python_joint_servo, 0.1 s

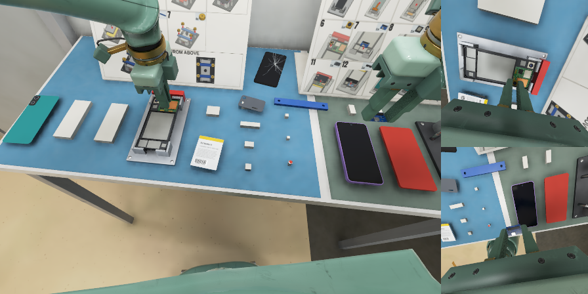R joints 119 74 -92 133 -118 120 -151, 375 -304 984, 0 0 -100, -19 -98 0, 29. L joints 125 15 -127 89 136 -72 157, 539 88 886, 0 -1 -100, 97 -22 0, 10. Torso joints 241. Base. Camera 175 -7 1258, 51 -5 -86, -11 -99 0
right.servo_j([2.070, 1.298, -1.604, 2.315, -2.056, 2.092, -2.635])
right.gripper.move(0.029)
left.servo_j([2.174, 0.270, -2.218, 1.556, 2.366, -1.263, 2.741])
left.gripper.move(0.010)
torso.move(0.241)
base.move(0.000, 0.000, 0.000)

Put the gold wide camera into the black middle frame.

right.servo_j([2.070, 1.298, -1.605, 2.314, -2.057, 2.092, -2.637])
right.gripper.move(0.026)
left.servo_j([2.145, 0.320, -2.228, 1.519, 2.349, -1.274, 2.679])
left.gripper.move(0.007)
